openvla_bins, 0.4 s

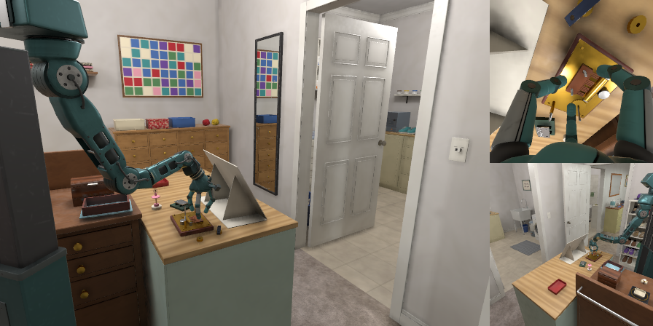R -184 204 1223, -1 97 22, -90 9 -43, 66, tips 0 -17 153, 46 27 152, -46 27 153. Base. Camera 545, 1 -97 -23

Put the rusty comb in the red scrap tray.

128 146 132 128 128 128 114 128 128 128 128 128 128 128 128 128 128 128 128
